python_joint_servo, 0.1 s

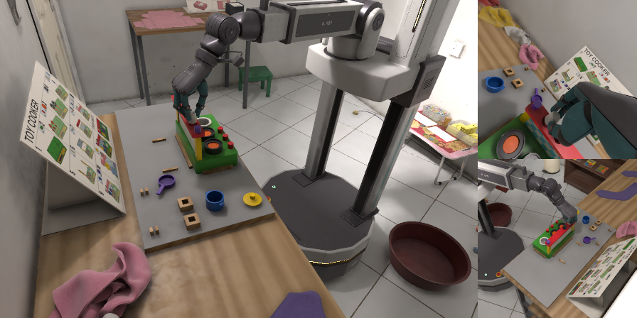R joints -1 93 71 2 -56 -3, 710 27 1028, 0 0 -100, 100 5 0, 14, tips 15 33 121, 23 63 123, 6 61 123, -8 28 64, -17 31 57. Torso joints 695. Base. Camera 1079 712 1473, -49 -62 -61, -81 59 4
arm.servo_j([-0.009, 1.629, 0.071, 0.032, -0.983, -0.051])
arm.gripper.move(0.014)
arm.move_thumb(0.015, 0.033, 0.121)
arm.move_index(0.023, 0.063, 0.123)
arm.move_middle(0.006, 0.061, 0.123)
arm.move_ring(-0.008, 0.028, 0.064)
arm.move_little(-0.017, 0.031, 0.057)
torso.move(0.695)
base.move(0.000, 0.000, 0.000)

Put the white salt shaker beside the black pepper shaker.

arm.servo_j([-0.010, 1.626, 0.070, 0.031, -0.979, -0.050])
arm.gripper.move(0.000)
arm.move_thumb(0.016, 0.047, 0.116)
arm.move_index(0.023, 0.056, 0.121)
arm.move_middle(0.006, 0.054, 0.120)
arm.move_ring(-0.008, 0.028, 0.063)
arm.move_little(-0.016, 0.031, 0.058)
